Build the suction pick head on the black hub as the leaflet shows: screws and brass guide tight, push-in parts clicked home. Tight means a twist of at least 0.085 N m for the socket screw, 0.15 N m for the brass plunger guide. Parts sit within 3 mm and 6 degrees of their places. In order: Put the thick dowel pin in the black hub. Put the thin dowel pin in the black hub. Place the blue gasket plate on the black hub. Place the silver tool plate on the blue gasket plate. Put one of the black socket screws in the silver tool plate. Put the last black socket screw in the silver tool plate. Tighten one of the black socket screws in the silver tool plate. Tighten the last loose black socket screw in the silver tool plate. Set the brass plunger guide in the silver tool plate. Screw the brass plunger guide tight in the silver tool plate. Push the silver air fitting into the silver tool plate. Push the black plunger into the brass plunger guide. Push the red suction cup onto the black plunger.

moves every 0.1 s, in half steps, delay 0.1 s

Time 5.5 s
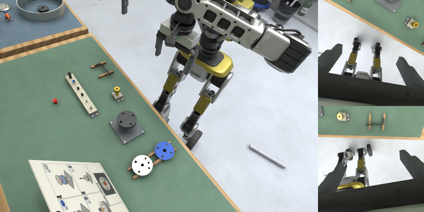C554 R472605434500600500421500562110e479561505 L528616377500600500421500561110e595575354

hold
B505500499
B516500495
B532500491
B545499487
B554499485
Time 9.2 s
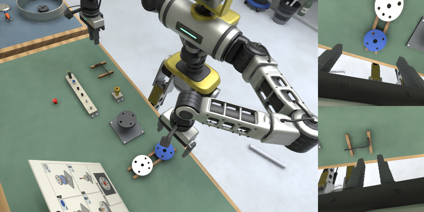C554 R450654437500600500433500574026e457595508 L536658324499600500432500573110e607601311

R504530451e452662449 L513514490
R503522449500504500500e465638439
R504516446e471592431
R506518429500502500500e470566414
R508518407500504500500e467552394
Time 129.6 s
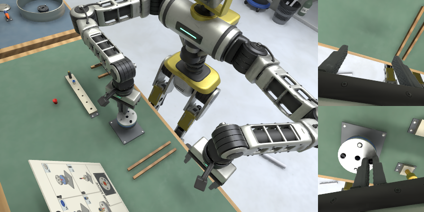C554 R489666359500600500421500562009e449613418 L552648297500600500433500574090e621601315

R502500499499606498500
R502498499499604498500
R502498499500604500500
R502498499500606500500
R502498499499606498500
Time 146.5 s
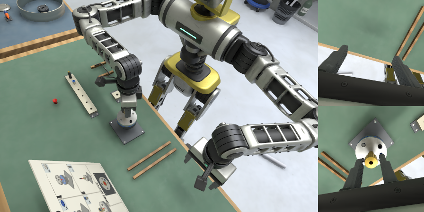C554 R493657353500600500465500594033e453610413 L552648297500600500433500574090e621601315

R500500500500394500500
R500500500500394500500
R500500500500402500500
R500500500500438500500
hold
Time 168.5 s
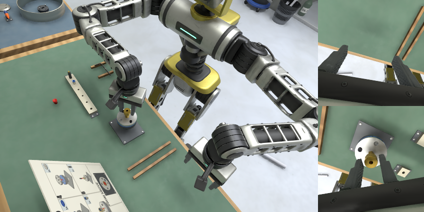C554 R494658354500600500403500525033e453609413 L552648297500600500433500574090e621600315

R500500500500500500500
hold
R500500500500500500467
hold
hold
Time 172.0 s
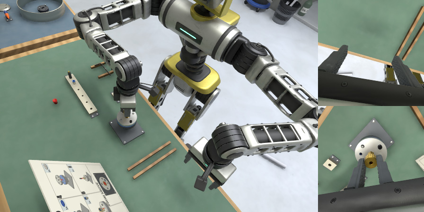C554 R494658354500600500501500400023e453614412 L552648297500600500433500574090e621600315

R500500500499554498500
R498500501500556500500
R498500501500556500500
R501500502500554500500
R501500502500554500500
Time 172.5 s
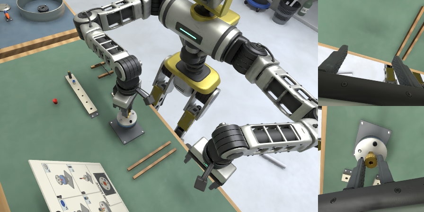C554 R493658353500600499454499411025e453615413 L552648297500600500433500574090e621600315

R501500502502542499500
R501500502502522499500
hold
hold
R501500502500498500514
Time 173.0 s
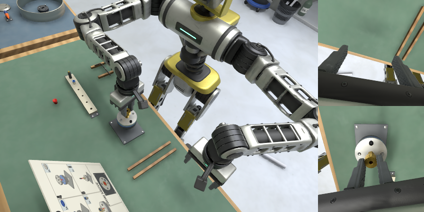C554 R493658354500600500437500422023e453615413 L552648297500600500433500574090e621600315

R501500502500498500510
hold
hold
R499498498500496500500
R499484498500474500500
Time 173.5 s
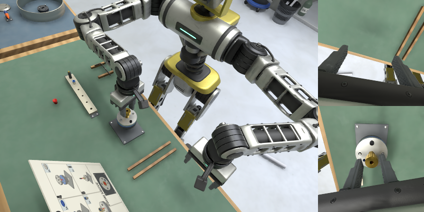C554 R494658354500600500438500421033e453615413 L552648297500600500433500574090e621600315

R498470501500450500500
R487468510500426500500e489464511
R475476520500408500500e480466523
R458490533500400500500e469484542
R443508545500398500500
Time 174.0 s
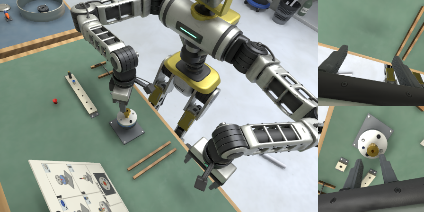C554 R488652358500600500504500400033e449609418 L552648297500600500433500574090e621600315

R437516550500400500500
R439524548501400502500
R440526547500400503500
R439528548500398500500
R439526548500398500500
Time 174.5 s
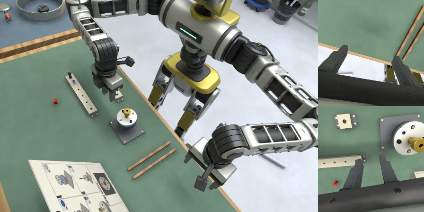C554 R472658371500600500583500444033e441612436 L552648297500600500433500574090e621600315

R439526548501400502500
R440528547501400502500
R440528547500398500500
R440526547500398500500
R439526548501398502500
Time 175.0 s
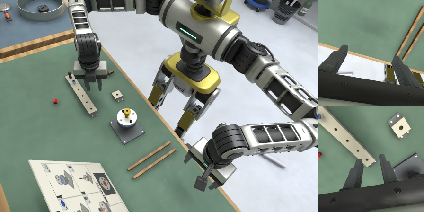C554 R454666385500600500591500542033e437614454 L552648297500600500433500574090e621600315

R439526548501400502500
R440528547500400500500
R440526547500398500500
R440526547501398502500
R443526545501400502500
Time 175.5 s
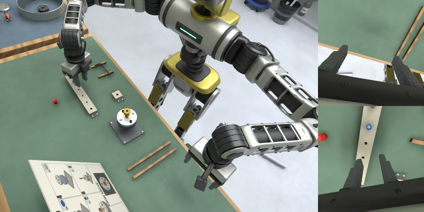C554 R439672397500600500529500596033e438615469 L552648297500600500433500574090e621600315

R448528538500402500500
R465528527500414500500
R481526515500434500500
R492526506501464502500
R498528501501488502500
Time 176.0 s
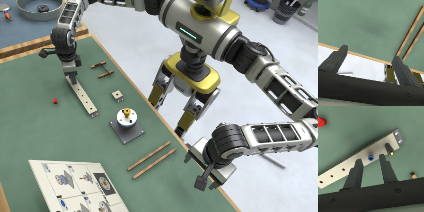C554 R431680403500600500463500593033e439616475 L552648297500600500433500574090e621600315

R500518500
hold
R500500500500500500500
hold
R500500500500500500467
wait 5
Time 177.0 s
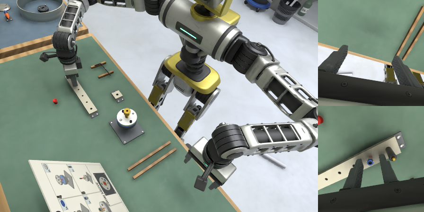C554 R431682403500600500462500593022e439617474 L552648297500600500433500574090e621600315

hold
hold
R500498500
R502482499
R503466498500498500500
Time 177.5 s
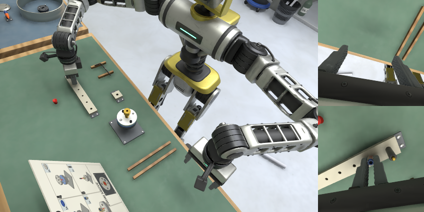C554 R431681403500600500462500593012e439617474 L552648297500600500433500574090e621600315

R512458493500492500500
R523460484500482500500
R548464467500474500500
R571466452500470500500
R582466443500468500500e492488438
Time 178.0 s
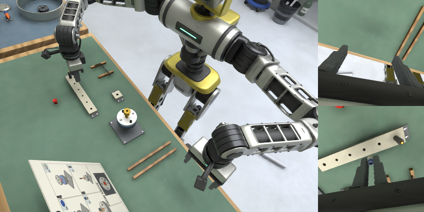C554 R441670397500600500446500584012e438615469 L552648297500600500433500574090e621600315

R584464442500466500500
R585464443502466499500
R585464443502466499500
R585464443499466498500
R585464443499466498500
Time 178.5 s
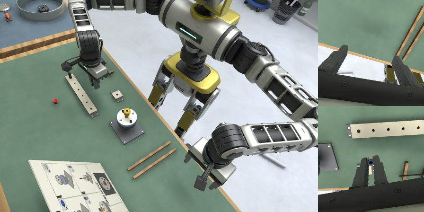C554 R464661381500600500423500563012e438612448 L552648297500600500433500574090e621600315

R585464443500466500500
R585464443500466500500
R585466443500466500500
R584468444499466498500
R571478452499466498500
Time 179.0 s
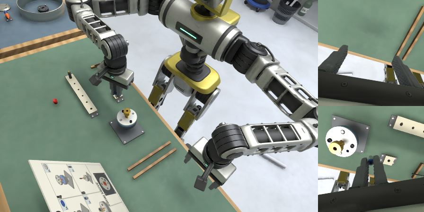C554 R487651366500600500406500535012e446607424 L552648297500600500433500574090e621600315

R556492461500468500500
R531516478500472500500
R509534493499478498500
R500538500499488498500
R498532501
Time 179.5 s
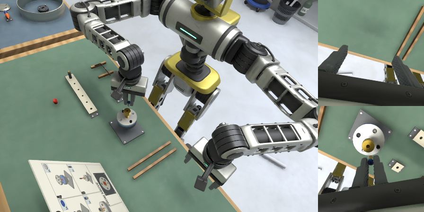C554 R494656360501600500401500513012e450610416 L552648297500600500433500574090e621600315

R500518500
R500506500
hold
hold
R500512500
R500522500
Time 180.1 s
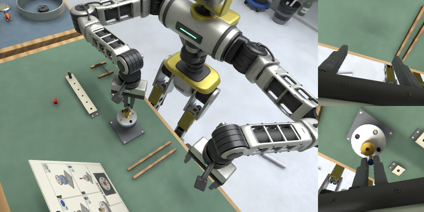C554 R494658360500600500401500514012e450611417 L552648297500600500433500574090e621600315

R498522501
R497516500
R499512498
R500512500
R501514502
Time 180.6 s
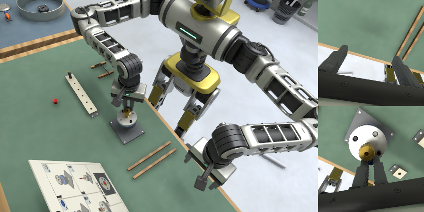C554 R494663360500600500401500514012e450613417 L552648297500600500433500574090e621600315

R500512500
R500510500
hold
R500508503500500500500
hold
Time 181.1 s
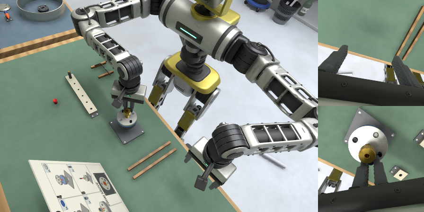C554 R494664360500600499401500514012e450614417 L552648297500600500433500574090e621600315

hold
R501506502
R501502502
R501500502
R501498502
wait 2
R501496502500500500515
hold
R500498500
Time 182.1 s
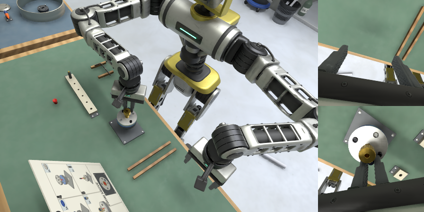C554 R495664360500600499401500513027e450614417 L552648297500600500433500574090e621600315

hold
R500490500
R500472500
R500458500500504500500
R500450500500508500500
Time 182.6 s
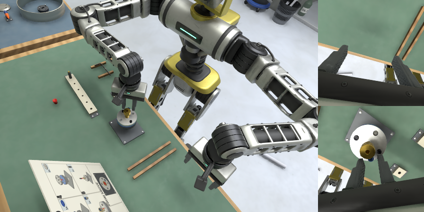C554 R495658360500600499401500515027e450611417 L552648297500600500433500574090e621600315

R488458507500514500500
R467476523502520499500
R444498542502522499500
R424514555500522500500
R416522561500522500500
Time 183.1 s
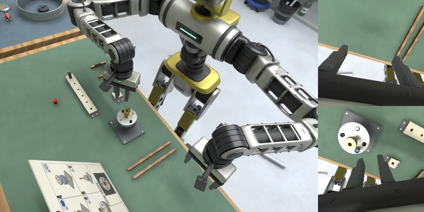C554 R483654368500600500405500532027e444609428 L552648297500600500433500574090e621600315

R413526564500522500500
R413526564501522502500
R411524562501522502500
R411524562500524500500e487500594
R413526564500524500500
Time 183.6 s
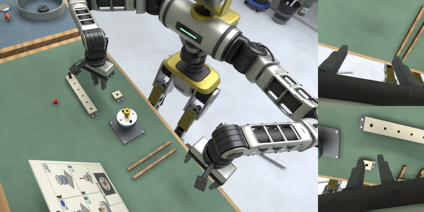C554 R460661385500600499414500551027e437612454 L552648297500600500433500574090e621600315

R413524564501522502500
R413524564501522502500
R413524564500522500500
R413526564500522500500
R416526558500522500500
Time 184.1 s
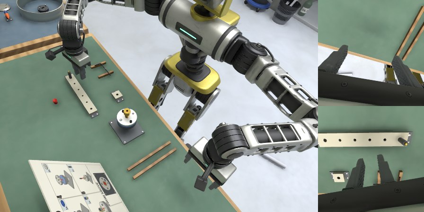C554 R436668403500600500427500568027e439613475 L552648297500600500433500574090e621601315

R424528552500524500500
R445532541501522502500
R475540520501516502500
R494540502500510500500
R499536498
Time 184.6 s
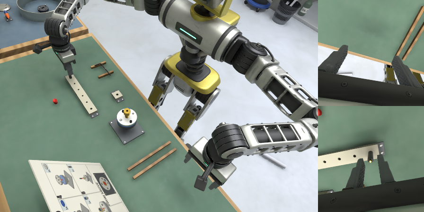C554 R425677411500600500439500579027e441615481 L552648297500600500433500574090e621601315

R500526500
hold
R502502499
hold
hold
R500500500500500500473
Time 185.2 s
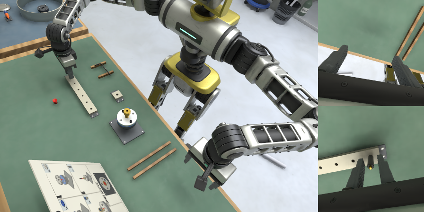C554 R424680411500600500439500580027e441616481 L552648297500600500433500574090e621601315

hold
hold
hold
R500490500
R500474500
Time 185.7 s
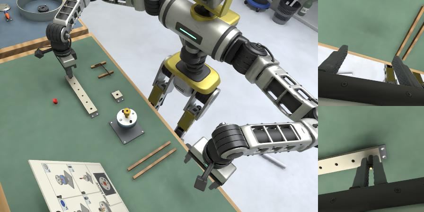C554 R425680411500600500439500579010e441616481 L552648297500600500433500574090e621601315

R505462496
R514460489e497484492
R531464475
R554466455
R569466443
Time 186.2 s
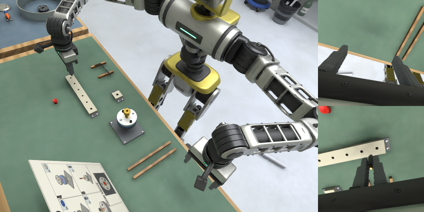C554 R431670405500600500439500580010e439613477 L552648297500600500433500574090e621600315

R576464438
R576464438
R577464437
R577464437
R577464437e499484422
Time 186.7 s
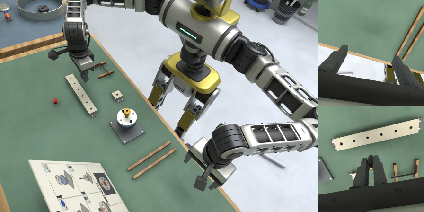C554 R452660388500600500439500580010e437612459 L552648297500600500433500574090e621600315

R576466438
R576464438
R577464437
R577464437
R577466437
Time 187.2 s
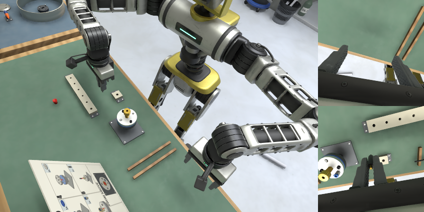C554 R472650371500600500439500580010e441607435 L552648297500600500433500574090e621601315

R577464437
R574466439
R569468443e546462429
R555480454e537458450
R536494472
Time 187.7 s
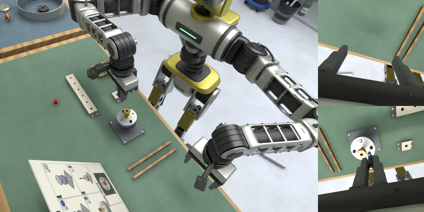C554 R492642355500600500439500580010e452599415 L552648297500600500433500574090e621600315

R519510485
R507520492
R500520497
R500512500
hold
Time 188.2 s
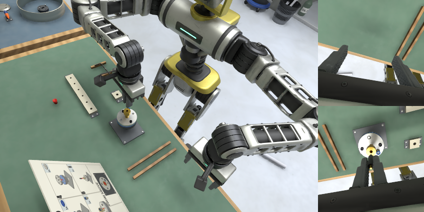C554 R494645354500600500439500579010e453600413 L552648297500600500433500574090e621600315

hold
hold
R500510500
R498518501
R498520501
R500514500
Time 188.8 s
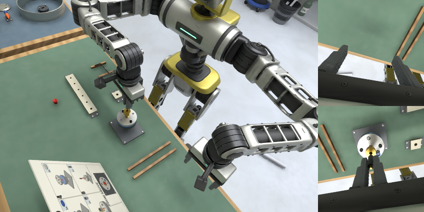C554 R494649354500600500439500580010e453602413 L552648297500600500433500574090e621600315

R500512500
R500512500
R500512500
R501516502
R501514502
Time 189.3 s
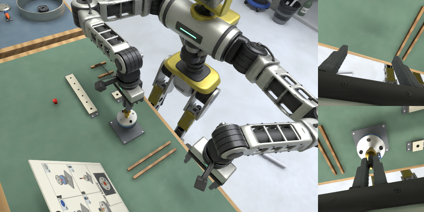C554 R494652354500600500439500580010e453603413 L552648297500600500433500574090e621600315

R501510502
R501508502
hold
hold
R501504502
R501502502
R501500502
R501498502
R501496502
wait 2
R501496502500500500530
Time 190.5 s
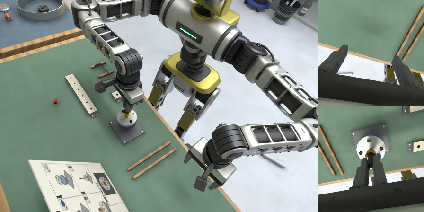C554 R493652354500600500439500580010e453603413 L552648297500600500433500574090e621600315

hold
hold
R499500498
R499490498
R500472500
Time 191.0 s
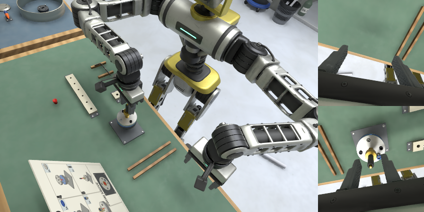C554 R494651354500600500439500580040e453603413 L552648297500600500433500574090e621600315

R496460501
R488460504
R463474511
R432494520
R411516527
